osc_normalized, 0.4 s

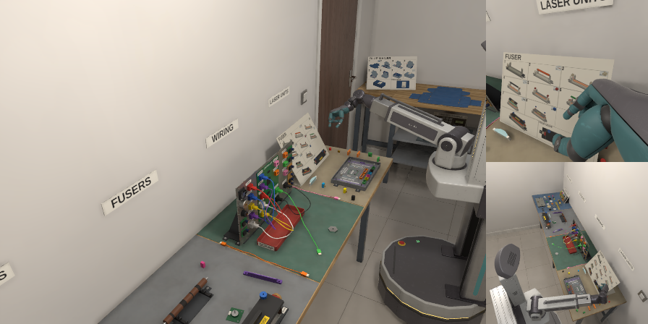R 668 -103 1081, 4 69 -72, 100 -6 0, 11, tips 15 26 122, 15 69 123, 6 36 86, -9 32 78, -18 32 70. Base. Camera 367 1968 1964, 35 -81 -47, -93 -37 -6

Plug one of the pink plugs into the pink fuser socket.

[-0.038, 0.495, -0.182, -0.013, -0.006, 0.395, 0.77, 0.000, 0.000, 0.000, 0.000, 0.000, 0.000, 0.000, 0.000, 0.000, 0.000, 0.000, 0.000, 0.000, 0.000, 0.000, 0.000, 0.000, 0.000]
